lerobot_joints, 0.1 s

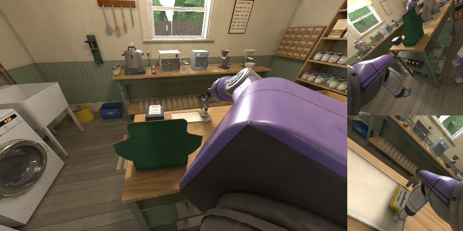R joints -55 103 19 44 132 -20 2, 343 -782 913, -7 -6 -100, 67 -74 0, 59, tips 15 -3 124, 15 97 125, 7 43 74, -10 40 65. L joints 67 50 -30 88 99 -92 -54, 478 239 1036, -5 -9 -99, -16 98 -8, 22, tips 15 -21 124, 15 -73 125, 7 -43 74, -10 -40 66. Torso joints 482. Base. Head -54 36. Camera 111 -71 1389, 47 -66 -58, -81 -58 0
{"right_j1.pos": -55.4, "right_j2.pos": 102.8, "right_j3.pos": 18.5, "right_j4.pos": 44.2, "right_j5.pos": 132.0, "right_j6.pos": -20.4, "right_j7.pos": 1.7, "right_grip.pos": 61, "right_thumb_x.pos": 15.4, "right_thumb_y.pos": -3.3, "right_thumb_z.pos": 124.3, "right_index_x.pos": 15.2, "right_index_y.pos": 97.2, "right_index_z.pos": 125.4, "right_middle_x.pos": 6.5, "right_middle_y.pos": 43.5, "right_middle_z.pos": 73.8, "right_ring_x.pos": -10.4, "right_ring_y.pos": 40.3, "right_ring_z.pos": 65.4, "left_j1.pos": 67.0, "left_j2.pos": 50.0, "left_j3.pos": -29.7, "left_j4.pos": 87.7, "left_j5.pos": 99.3, "left_j6.pos": -92.0, "left_j7.pos": -53.5, "left_grip.pos": 23, "left_thumb_x.pos": 15.2, "left_thumb_y.pos": -21.2, "left_thumb_z.pos": 124.3, "left_index_x.pos": 15.2, "left_index_y.pos": -72.7, "left_index_z.pos": 125.3, "left_middle_x.pos": 6.6, "left_middle_y.pos": -43.4, "left_middle_z.pos": 74.1, "left_ring_x.pos": -9.9, "left_ring_y.pos": -40.3, "left_ring_z.pos": 66.0, "t1.pos": 481.7, "forward.pos": 0.0, "left.pos": 0.0, "turn_left.pos": 0.0, "pan.pos": -54.4, "tilt.pos": 35.6}

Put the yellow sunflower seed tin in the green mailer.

{"right_j1.pos": -56.5, "right_j2.pos": 103.6, "right_j3.pos": 17.7, "right_j4.pos": 44.0, "right_j5.pos": 132.4, "right_j6.pos": -19.8, "right_j7.pos": 4.1, "right_grip.pos": 55, "right_thumb_x.pos": 15.3, "right_thumb_y.pos": 1.1, "right_thumb_z.pos": 124.3, "right_index_x.pos": 15.2, "right_index_y.pos": 93.2, "right_index_z.pos": 125.3, "right_middle_x.pos": 6.5, "right_middle_y.pos": 43.5, "right_middle_z.pos": 73.9, "right_ring_x.pos": -10.4, "right_ring_y.pos": 40.3, "right_ring_z.pos": 65.9, "left_j1.pos": 66.9, "left_j2.pos": 50.0, "left_j3.pos": -29.7, "left_j4.pos": 87.7, "left_j5.pos": 99.3, "left_j6.pos": -92.0, "left_j7.pos": -53.6, "left_grip.pos": 23, "left_thumb_x.pos": 15.4, "left_thumb_y.pos": -21.1, "left_thumb_z.pos": 124.3, "left_index_x.pos": 15.2, "left_index_y.pos": -72.8, "left_index_z.pos": 125.3, "left_middle_x.pos": 6.5, "left_middle_y.pos": -44.1, "left_middle_z.pos": 74.3, "left_ring_x.pos": -9.7, "left_ring_y.pos": -40.3, "left_ring_z.pos": 66.7, "t1.pos": 481.7, "forward.pos": -0.1, "left.pos": 0.0, "turn_left.pos": 0.0, "pan.pos": -54.4, "tilt.pos": 35.6}
